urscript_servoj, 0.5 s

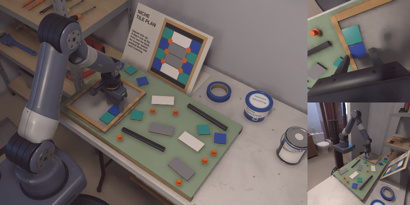R joints -7 44 97 0 39 8, 477 50 828, 0 0 -100, 2 100 0, 60. Torso joints 491. Base. Camera -158 -632 1917, 52 39 -76, 60 -80 0
servoj([-0.1194, 0.7603, 1.6944, -0.0061, 0.6834, 0.1407])
rq_move(116)
set_torso([0.491])
set_base([0.000, 0.000, 0.0000])

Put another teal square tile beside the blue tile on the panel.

servoj([-0.1802, 0.8747, 1.3222, -0.0072, 0.9428, 0.2483])
set_base([0.000, 0.000, 0.0001])
